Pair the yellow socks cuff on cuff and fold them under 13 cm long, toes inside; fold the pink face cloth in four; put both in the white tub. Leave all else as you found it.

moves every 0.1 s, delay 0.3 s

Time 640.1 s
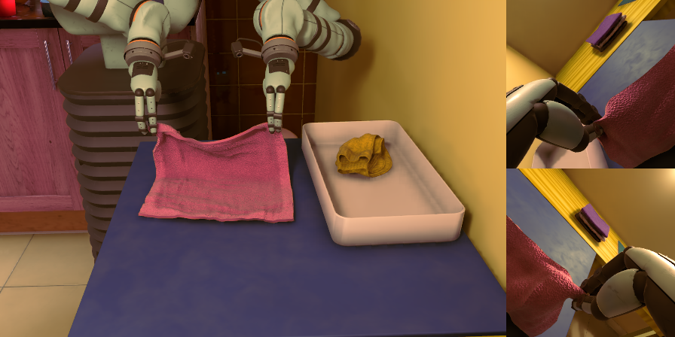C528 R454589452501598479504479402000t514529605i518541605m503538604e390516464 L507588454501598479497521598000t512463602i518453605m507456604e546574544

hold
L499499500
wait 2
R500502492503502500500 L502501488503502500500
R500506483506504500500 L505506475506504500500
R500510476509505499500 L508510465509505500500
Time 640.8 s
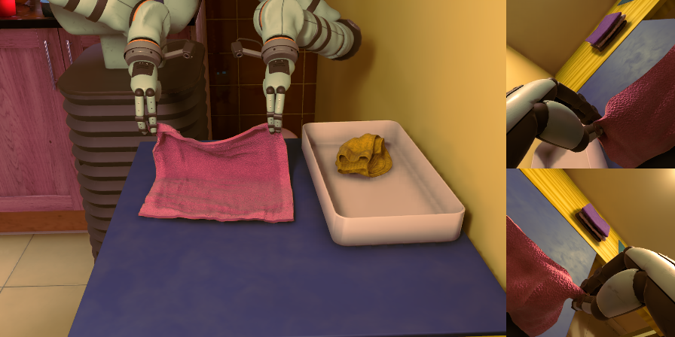C528 R454589452501598479504479402000t514529605i518541605m503538604e390516464 L507589454501598479497521598000t512463602i518453605m507456604e546574544

R501514472510506499500 L508514459510506499500
R500520469510505499500 L505520460510504499500e488501460
R499526469509502499500 L502525465509502500500
R498527475506500499500 L500526474506501500500
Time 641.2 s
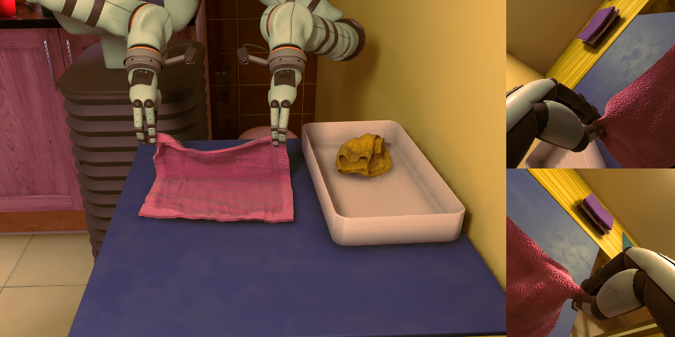C528 R455592445500599488498488401000t514529605i518541605m503538604e388520464 L510592444500599488502512599000t512463602i518453605m507456604e547572534

R497526482504500499500 L498525482504500499500
R498523489 L498523489
R499518493m501490493 L498519493
R499510497m501495497 L499510497
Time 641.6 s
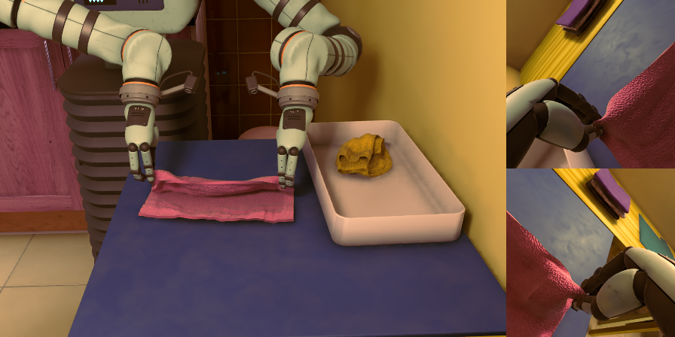C528 R455603432500600501494501400000t514529605i518541605m503538604e387530463 L512603429500600502506498600000t512463602i518453605m507456604e541573519

Rm500499500
hold
Rm500499499
R498498500 L499498500
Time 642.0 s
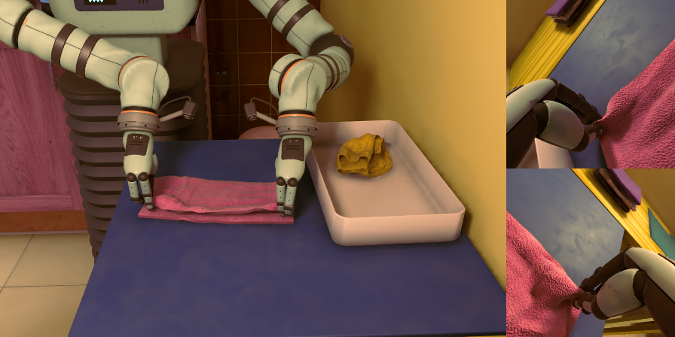C528 R455612428500600503494503400000t514531604i519542605m505528598e388537465 L512612425500600504506496600000t512463602i518453605m507456604e538576516

R497499497 L500499497
R495499494 L500499494
hold
R498498499
